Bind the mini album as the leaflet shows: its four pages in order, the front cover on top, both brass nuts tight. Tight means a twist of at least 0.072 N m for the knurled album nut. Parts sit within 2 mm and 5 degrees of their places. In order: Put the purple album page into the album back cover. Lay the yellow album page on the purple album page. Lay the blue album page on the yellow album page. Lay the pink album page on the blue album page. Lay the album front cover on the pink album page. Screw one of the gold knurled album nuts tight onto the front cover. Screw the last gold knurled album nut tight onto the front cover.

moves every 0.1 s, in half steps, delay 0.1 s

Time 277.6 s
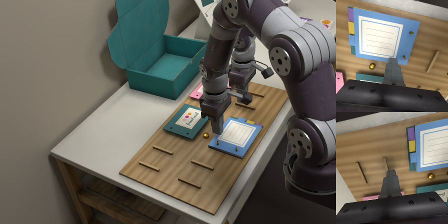C540 R539706509500600499445499416000e564585496 L515705475500600500445500416000e533591442

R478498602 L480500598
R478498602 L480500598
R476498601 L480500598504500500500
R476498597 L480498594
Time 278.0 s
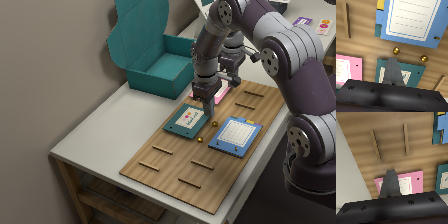C540 R534706530499600499445498416000e564591507 L511705496500600500445500416000e531601451

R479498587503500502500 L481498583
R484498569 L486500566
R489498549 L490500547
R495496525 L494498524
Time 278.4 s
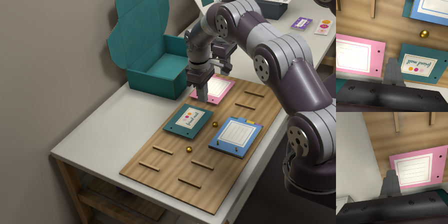C540 R530706547499600499445499416000e564597514 L507705512501600501446501416000e531612457

hold
hold
hold
R498508495501500498500 L497508496499500502500
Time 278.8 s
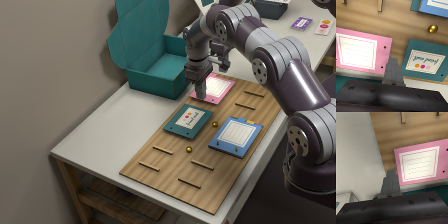C540 R530706549499600500445499416000e564597515 L507705514500600502446502416000e530613458

R497520494 L496518495
R497526494 L497524496
R500524496 L499522497500500500500
R500518496 L501516498
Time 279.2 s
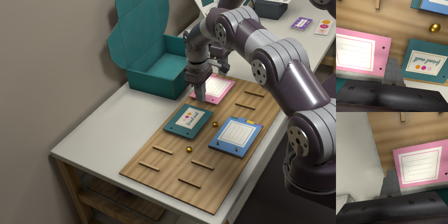C540 R529710548500600500445500416000e562601515 L506709514500600501446501416000e530617459

R498510495 L504508500
R496504491 L505504503
R497500489 L506500506
R497498489
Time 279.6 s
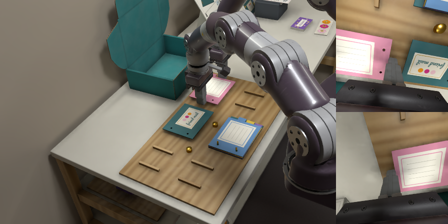C540 R529713548499600500445500416000e562602516 L507711514500600501445500416000e530618459

R497498489498500499500
L504498505
hold
hold
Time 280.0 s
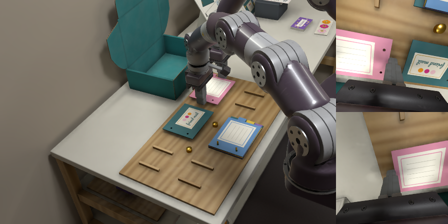C540 R529712548500600501445501416000e561602515 L507711514499600500446499416000e530619459

R497492489 L506490506
R497484489 L506482506
R497474485 L506472501
R500468475 L508466493503502499500
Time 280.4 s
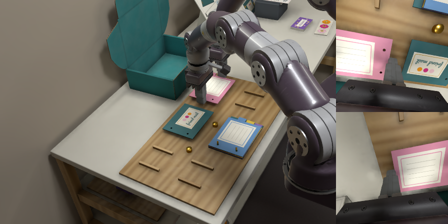C540 R529710547500600501445501416000e562600514 L507709514499600499446499416000e531617459

R505472457 L512470475
R507482438 L515478456
R512490417 L518484435
R513494402 L522490419
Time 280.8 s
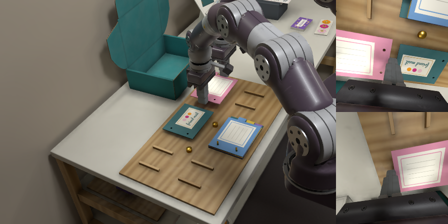C540 R530706540500600501445501416000e563595510 L508705506499600499445499417000e531609456

R516498392 L524492408
R518500386 L527494403
R519498384 L525494402
R516498385 L525494402
